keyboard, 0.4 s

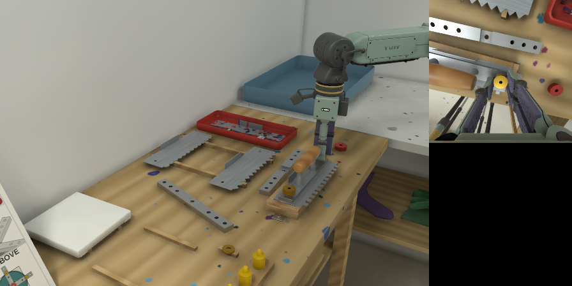R 262 485 988, 0 100 0, 30 0 95, 25. Base. Camera 1366, 0 43 90, 100 0 0

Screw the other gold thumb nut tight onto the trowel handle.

> a1 e48 x25
